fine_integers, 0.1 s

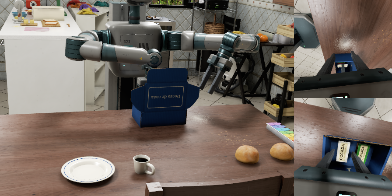R 581 -44 40, -1 0 -100, -1 100 0, 71. L 563 236 137, 8 -45 -89, 98 18 0, 66. Base. Camera 2174 -563 672, -90 28 -32, 28 96 5
58085,-4408,3970,227,-31361,10,7141,56325,23645,13707,17624,21070,-4214,6600,0,0,0

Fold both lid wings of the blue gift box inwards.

58179,-4434,10875,227,-31356,4,7141,59339,22958,14650,18888,21622,-3244,6600,2,14,0
